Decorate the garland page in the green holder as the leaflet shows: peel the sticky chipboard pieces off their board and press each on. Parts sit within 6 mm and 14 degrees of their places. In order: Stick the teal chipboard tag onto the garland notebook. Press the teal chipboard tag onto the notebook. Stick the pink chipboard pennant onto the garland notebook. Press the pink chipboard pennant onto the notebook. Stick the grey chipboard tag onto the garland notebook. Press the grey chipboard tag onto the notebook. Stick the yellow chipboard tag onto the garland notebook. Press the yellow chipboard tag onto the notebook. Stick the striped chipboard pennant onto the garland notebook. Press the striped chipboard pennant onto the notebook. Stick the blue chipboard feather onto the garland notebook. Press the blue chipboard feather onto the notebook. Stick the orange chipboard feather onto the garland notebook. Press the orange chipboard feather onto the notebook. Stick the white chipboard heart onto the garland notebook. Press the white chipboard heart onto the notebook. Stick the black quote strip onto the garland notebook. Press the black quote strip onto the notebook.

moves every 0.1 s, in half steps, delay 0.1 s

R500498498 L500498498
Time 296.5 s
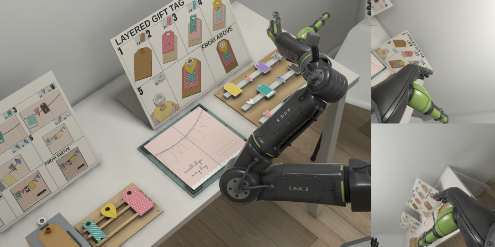C550 R622782589410489458457538582096t515488623i521606624m504606625r487607622l472604602e732816553 L553736527536495593589473464096t515512623i521394624m504394625r487393622l472396602e515789452

B501502501
B502509504
B504518508
B506528512
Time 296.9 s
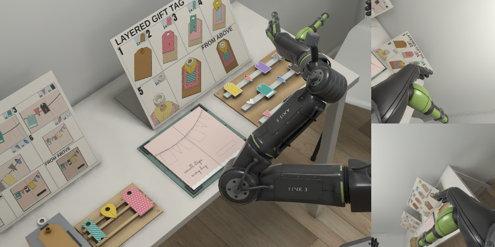C550 R620783589411488457456538581096t515488623i521606624m504606625r487607622l472604602e730816553 L551735526535495594590473465096t515512623i521394624m504394625r487393622l472396602e514789451

B508536516
B509544519
B510550522
B512555524
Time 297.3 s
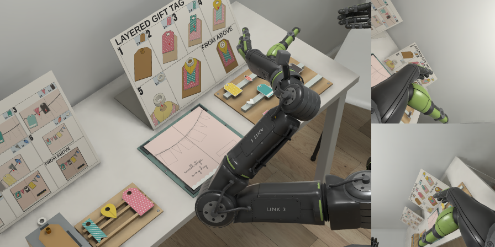C550 R597782579413489452452538579096t515488623i521606624m504606625r487607622l472604602e712816550 L531736513530495595591473470096t515512623i521394624m504394625r487393622l472396602e501790437

B513560526
B513564528
B513566529
B513567529
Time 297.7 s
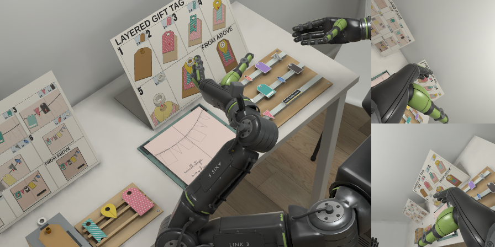C550 R563783562417489445446538575096t515488623i521606624m504606625r487607622l472604602e681816543 L503736491522495597594473478096t515512623i521394624m504394625r487393622l472396602e480790414

B513567529
B513565528
B513562527
B512557525
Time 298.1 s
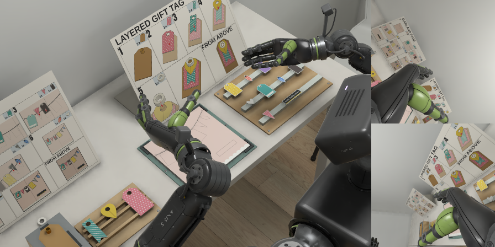C550 R529782540422489438439538570096t515488623i521606624m504606625r487607622l472604602e648816532 L475736464513495599595473486096t515512623i521394624m504394625r487393622l472396602e459789386

B511552523
B510546521
B509539518
B507531514
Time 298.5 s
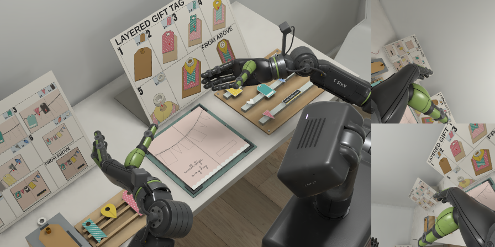C550 R503782522427489433435538565096t515488623i521606624m504606625r487607622l472604602e622816521 L455736442506495600596473492096t515512623i521394624m504394625r487393622l472396602e443789362

B505523509
B503514505
hold
hold
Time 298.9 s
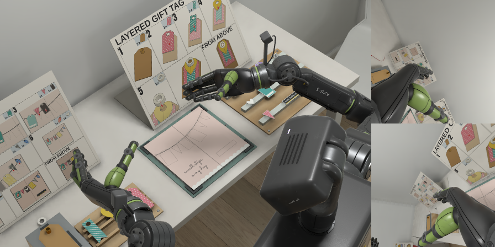C550 R494782514428489431433538564096t515488623i521606624m504606625r487607622l472604602e610817515 L448736433504495600596473495096t515512623i521394624m504394625r487393622l472396602e437789351

hold
hold
hold
hold
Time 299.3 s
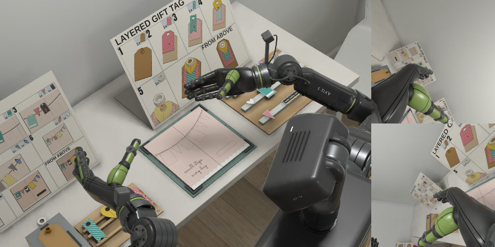C550 R495782515428489431433538564096t515488623i521606624m504606625r487607622l472604602e610816515 L449736434504495600596473495096t515512623i521394624m504394625r487393622l472396602e437789351

Rm500498500
Ri498500500m500481499r500489501l500498501
Ri496500500m500456485r500458494l502476507
Ri495500500m502445462r502437467l506446496
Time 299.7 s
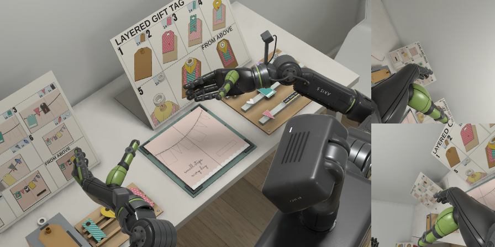C550 R495782515428489431433538564096t515488623i520606624m504593625r487599622l472602603e610816515 L449736434504495600596473495096t515512623i521394624m504394625r487393622l472396602e437789351

Rm502460456r503450448l507439468
Ri498500500l505462455
Rl501489465
Rm500499494l500500486
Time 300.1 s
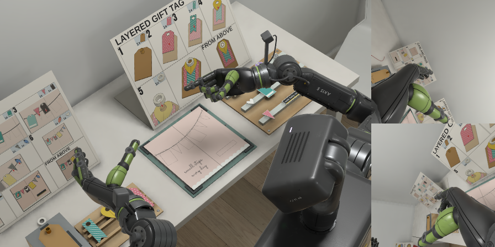C550 R495782515428489431433538564071t515488623i516605624m506544580r490540572l479537570e610816515 L449736434504495600596473495096t515512623i521394624m504394625r487393622l472396602e437789351

Rm500500495r500501495l501500495
Rl501501497
R498500496500500498500l500501497
R493506493502498496500l500501499
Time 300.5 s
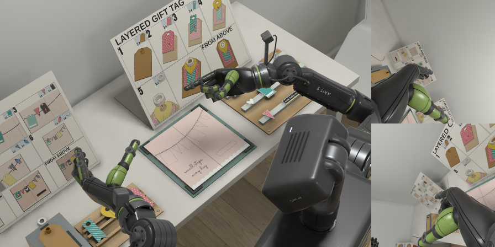C550 R495782515428489431433538564072t515488623i515606624m506544574r490540567l479538560e610816515 L449736434504495600596473495096t515512623i521394624m504394625r487393622l472396602e437789351

R489510489503496494500e489496509
R485514489503496490500e485496511
R483520486503496486500e485490513
R482524484506496483500e483484516
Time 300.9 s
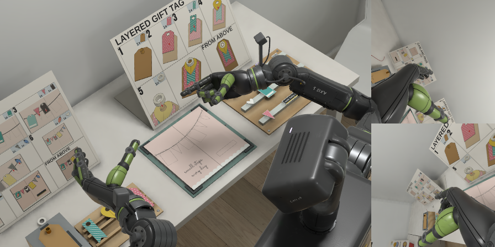C550 R492786513430495429434542562072t515488623i515606624m506544574r490541566l479539560e608815517 L449736434504495600596473495096t515512623i521394624m504394625r487393622l472396602e437789351

R480528484508496479500e482480520
R481532488508496477500e480474522
R483538492510498475500e482472522
R486542497511502471500
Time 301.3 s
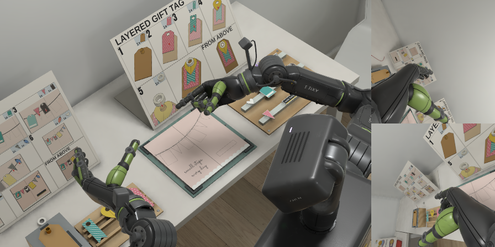C550 R488794510432510427439548563072t515488623i515606624m506544574r490541566l479539560e604811521 L449736434504495600596473495096t515512623i521394624m504394625r487393622l472396602e437789351

R488544503513504469500
R495546513517506468500e484462520
R502548522519510466500e492454519
R509548533519516466500e494452517
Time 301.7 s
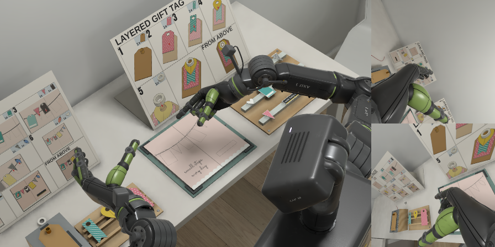C550 R486805512435533431454554570072t515488623i515606624m506544574r490541566l479539560e600804526 L448736434504495600596473495096t515512623i521394624m504394625r487393622l472396602e437789351

R516546545519520466500e495456514
R525542556521524466500e501454512
R534538567523526468500e503456508
R545532574523530470500e508460503
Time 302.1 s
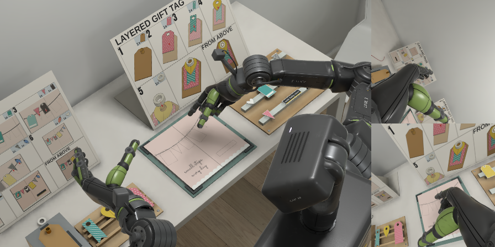C550 R490816524438559449480552583072t515488623i515606624m506544574r490541566l479539560e600794529 L448736434504495600596473495096t515512623i521394624m504394625r487393622l472396602e437789351

R553526577521534470500e508466501
R560518581522536474500e512468499
R566514580522538476500e518468498
R572510578522538478500e520472496
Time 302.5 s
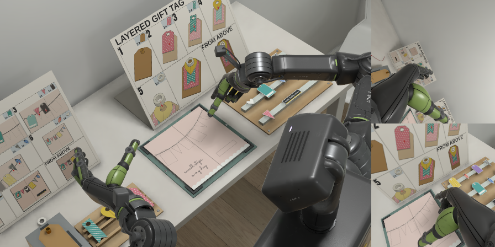C550 R503823543443578475513538591072t515488623i515606624m506544574r490541566l479539560e603785529 L448736434504495600596473495096t515512623i521394624m504394625r487393622l472396602e437789351

R575504575520538480500e522480494
R577502569518538482500e522484494
R576500561519536486500e521486492
R575498555517534488500e521490490
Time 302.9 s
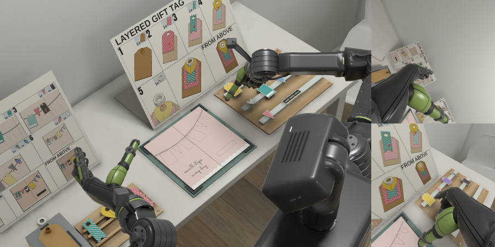C550 R520825560452588503544521588072t515488623i515606624m506544574r490541566l479539560e607780528 L449736434504495600596473495096t515512623i521394624m504394625r487393622l472396602e437789351

R573496545515532489500
R566496538513528491500
R557496531511526493500
R550498523509522493500
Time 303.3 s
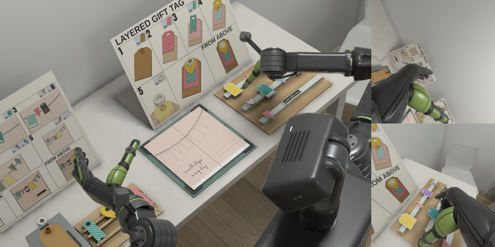C550 R536824571462590523564508577072t515488623i515606624m506544574r490541566l479539560e612778525 L449736434504495600596473495096t515512623i521394624m504394625r487393622l472396602e437789350

R542498518508518495500
R533498513508514495500e508504495
R525498510506510495500e504504498
R514498505502506498500e502502500
